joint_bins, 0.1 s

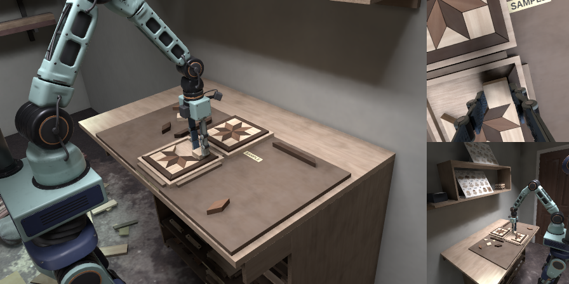R joints -8 32 -10 114 9 35 -7, 470 -5 75, -1 0 -100, -2 -100 1, 43. Torso joints 439. Base. Camera -132 -950 736, 49 71 -50, 78 -61 -10

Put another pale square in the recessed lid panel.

128 129 128 129 128 127 128 65 128 128 128 128
